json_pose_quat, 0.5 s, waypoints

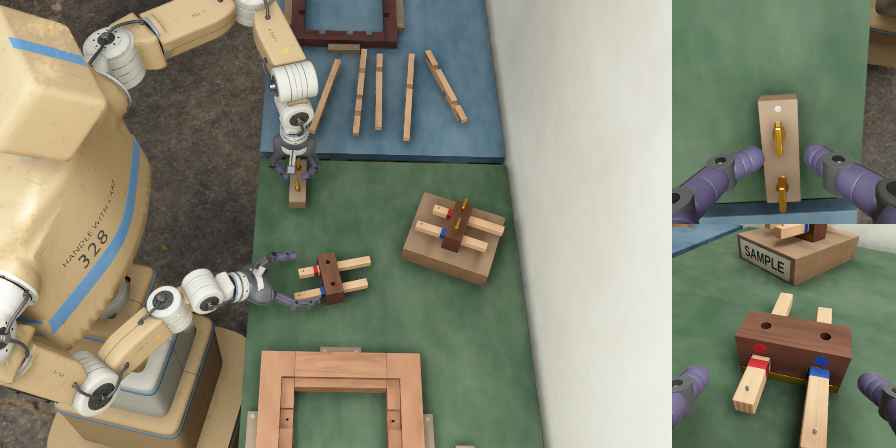R 423 115 59, 71 54 -46, 60 -80 0, 99, tips 0 -58 146, 0 58 147. L 349 342 100, -1 0 -100, -98 -20 1, 26, tips 0 22 146, 0 -21 146. Base. Camera 610 -598 1495, -9 51 -85, 98 22 3
{"right": {"position": [0.423, 0.115, 0.059], "rotation": [0.166, -0.809, -0.272, -0.494], "gripper": 0.099, "thumb": [0.000, -0.058, 0.146], "index": [0.000, 0.058, 0.147]}, "left": {"position": [0.349, 0.342, 0.100], "rotation": [0.002, 0.775, -0.632, -0.003], "gripper": 0.026, "thumb": [0.000, 0.022, 0.146], "index": [0.000, -0.021, 0.146]}, "base": [0.000, 0.000, 0.000]}

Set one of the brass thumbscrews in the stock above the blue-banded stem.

{"right": {"position": [0.417, 0.115, 0.061], "rotation": [0.165, -0.808, -0.272, -0.496]}, "left": {"position": [0.343, 0.342, 0.102], "rotation": [0.001, 0.775, -0.632, -0.002]}, "base": [0.014, 0.000, 0.023]}
